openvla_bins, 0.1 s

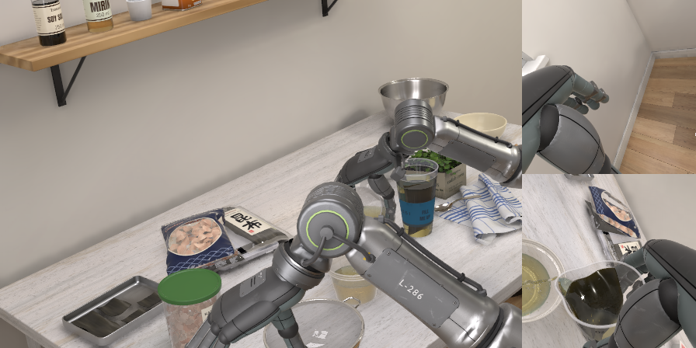R 218 79 1789, 19 77 61, -92 -7 38, 76, tips 20 8 148, 26 102 149, 5 103 150, -15 98 145, -33 99 130. L -8 255 1119, 10 92 39, 99 -9 -6, 114, tips 18 13 147, 25 -124 148, 5 -124 149, -15 -125 145, -33 -123 122. Camera 935, -10 -92 -39

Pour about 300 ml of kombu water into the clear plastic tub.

128 126 129 117 127 134 138 128 128 128 128 128 128 128 128 128 128 128 128 128 128 128 128 128 128 128 128 128 255 128 128 128 128 128 128 128 128 128 128 128 128 128 128 128
